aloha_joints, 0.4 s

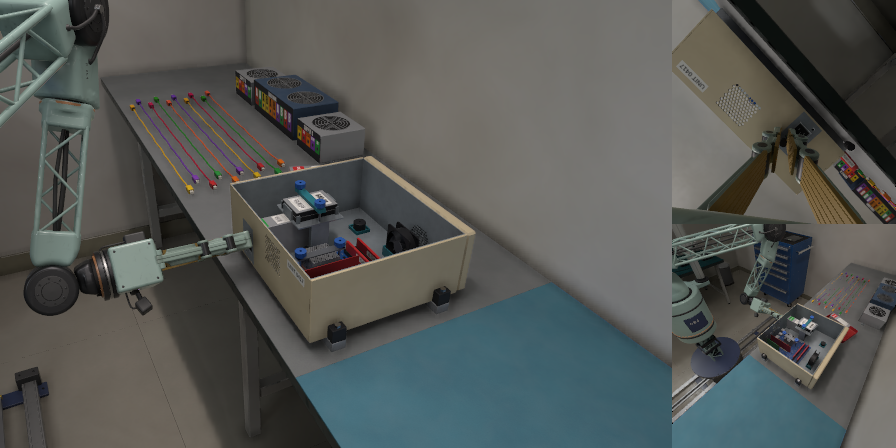R joints -56 75 138 -119 107 169, 604 353 884, 100 0 0, 0 78 -63, 12. Torso joints 149. Base. Camera 282 -554 1512, 44 73 -52, 87 -49 5
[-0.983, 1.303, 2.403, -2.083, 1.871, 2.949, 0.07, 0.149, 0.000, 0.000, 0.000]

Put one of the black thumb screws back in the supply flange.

[-0.979, 1.299, 2.407, -2.087, 1.871, 2.831, 0.13, 0.149, 0.000, 0.000, 0.000]
